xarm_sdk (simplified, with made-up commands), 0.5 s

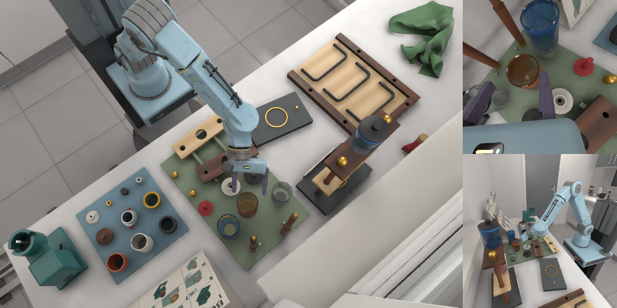R 637 -21 128, 60 -56 -57, -68 -73 0, 72. Base. Camera 853 -145 1055, -31 18 -93, 61 79 -5
arm.set_servo_cartesian([637.2, -21.4, 128.1, -179.6, -55.5, -43.5])
arm.set_gripper_position(850)
base.move(0.0, 0.0, 0.0)

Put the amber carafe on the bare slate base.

arm.set_servo_cartesian([643.3, -30.3, 118.1, -179.2, -55.5, -43.7])
